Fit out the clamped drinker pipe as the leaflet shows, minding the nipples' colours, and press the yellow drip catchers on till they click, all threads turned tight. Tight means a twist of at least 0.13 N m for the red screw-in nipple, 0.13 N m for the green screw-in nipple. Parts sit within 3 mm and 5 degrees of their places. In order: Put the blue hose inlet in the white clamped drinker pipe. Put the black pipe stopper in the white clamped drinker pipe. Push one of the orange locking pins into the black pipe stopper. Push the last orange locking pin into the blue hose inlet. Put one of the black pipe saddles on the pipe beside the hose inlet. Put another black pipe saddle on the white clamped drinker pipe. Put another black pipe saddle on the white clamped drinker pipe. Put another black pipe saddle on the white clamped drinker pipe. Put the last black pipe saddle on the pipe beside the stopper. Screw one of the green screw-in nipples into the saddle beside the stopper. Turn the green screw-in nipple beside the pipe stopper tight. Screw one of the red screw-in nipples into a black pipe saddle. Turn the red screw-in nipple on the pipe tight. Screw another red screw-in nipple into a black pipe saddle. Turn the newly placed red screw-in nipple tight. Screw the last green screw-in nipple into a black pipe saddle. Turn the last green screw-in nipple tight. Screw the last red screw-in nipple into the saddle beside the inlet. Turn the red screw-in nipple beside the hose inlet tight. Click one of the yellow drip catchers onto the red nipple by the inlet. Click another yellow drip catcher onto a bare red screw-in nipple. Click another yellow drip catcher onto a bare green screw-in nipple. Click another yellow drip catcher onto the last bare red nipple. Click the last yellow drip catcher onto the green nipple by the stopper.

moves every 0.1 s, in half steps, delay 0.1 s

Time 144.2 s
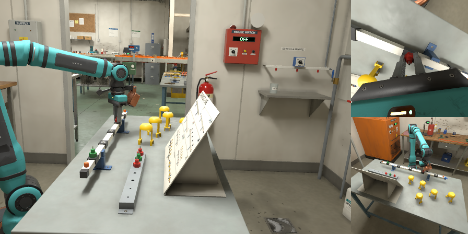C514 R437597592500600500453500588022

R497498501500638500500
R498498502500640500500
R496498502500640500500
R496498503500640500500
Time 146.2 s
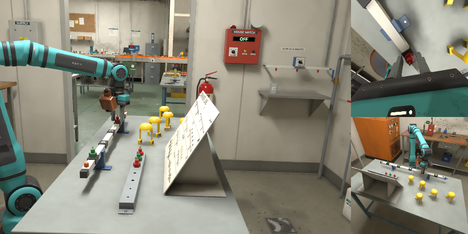C514 R437597593500600500594500465036

hold
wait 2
R497488499
R497474499
R499454498
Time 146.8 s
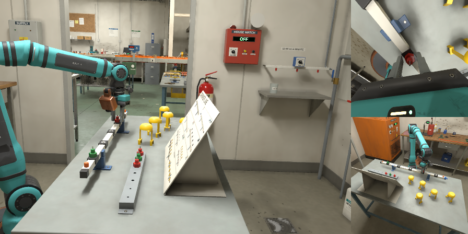C514 R437596592500600500594500465036

R499440496500496500500
R504432483500486500500
R511428466500472500500
R524438434500450500500
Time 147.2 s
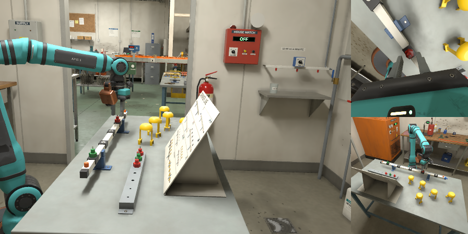C514 R437587591500600500595500468036

R533450404500432500500
R540470382500414498500
R544486373500402498500
R543498372500394498500
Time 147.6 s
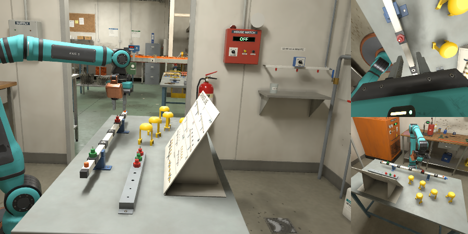C514 R443580576500600501600500506036

R543506375498390500500
R541510379498388499500
R542514383498388499500
R541518385498388499500
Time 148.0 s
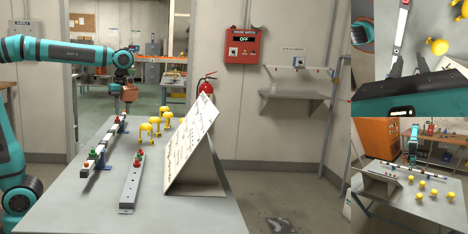C514 R450580557499600501578500562036

R540520387499386499500
R538520386499386498500
R538522387499386498500
R538524387499386498500
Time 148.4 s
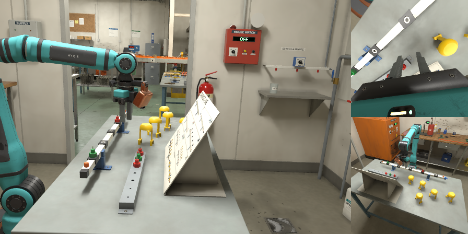C514 R457584536499600501518499598036

R541528382500386498500
R541530379498386498500
R543534373498388500500
R546538368498390499500
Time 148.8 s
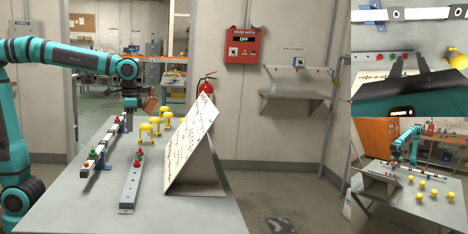C514 R464588520500600501464499593036

R546542369498400499500
R543542381498416499500
R533540405499438499500
R521534435499460498500
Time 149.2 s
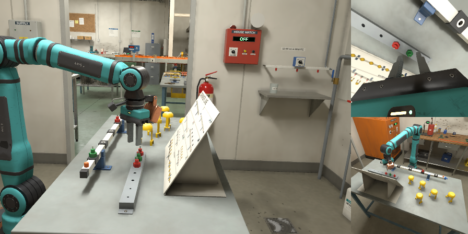C514 R471595499500600500421500561036

R511526463500478500500
R504514483
hold
hold
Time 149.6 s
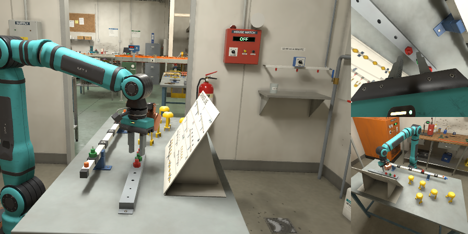C514 R473599493500600501413500550036

hold
R498508501497498499500
R498522501
R498540501
